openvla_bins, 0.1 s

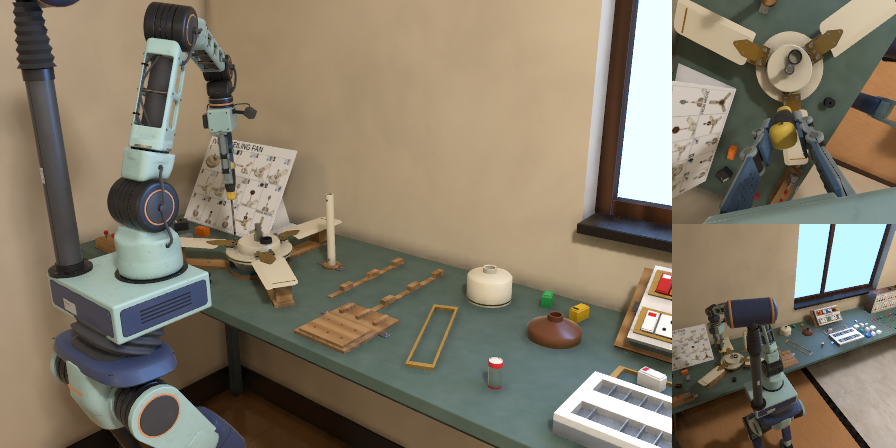R -289 -135 1790, 5 94 33, -5 34 -94, 31. Base. Camera 689, -3 -95 -31

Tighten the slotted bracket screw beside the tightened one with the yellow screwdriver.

128 128 128 127 86 114 40 128 128 128
